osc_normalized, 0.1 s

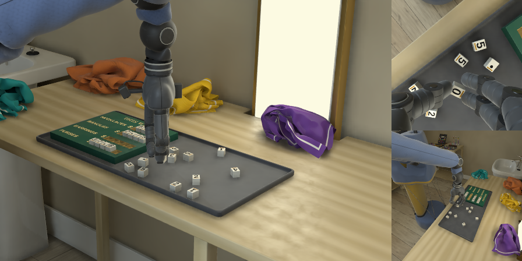R 487 -500 68, 0 -1 -100, 90 44 0, 12, tips 0 -18 177, 15 16 177, -15 18 179. Base. Camera -769 -947 629, 90 26 -36, 29 -96 2

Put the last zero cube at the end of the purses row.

[0.027, 0.049, 0.000, 0.006, 0.002, 0.289, 1.00, 0.000, 0.000, 0.000, 0.000, 0.000, 0.000, 0.000, 0.000, 0.000, 0.000, 0.000, 0.000]
